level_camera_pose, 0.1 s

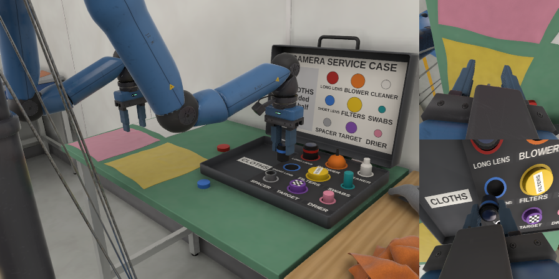R 181 411 970, -1 100 0, 67 0 -74, 35. L -275 395 1195, 0 100 0, 75 0 67, 51. Base. Camera 498, -2 36 93, 100 6 0
R545603493499600500567500426035 L431599549500600500575500567051 B500500500

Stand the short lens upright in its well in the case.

R549603492500600500567500426000
